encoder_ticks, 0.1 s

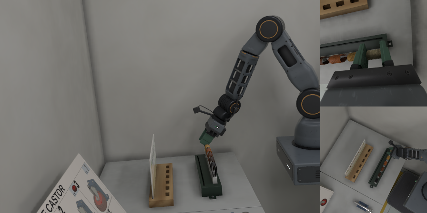R joints 19 21 134 126 17 33, 475 -94 111, 60 4 -80, 9 -100 1, 30. Torso joints 559. Camera 451 1373 602, 13 -97 -22, -99 -11 -10
2261,2288,3576,3480,2240,2424,30,559

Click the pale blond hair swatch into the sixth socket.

2261,2290,3576,3485,2241,2418,0,559
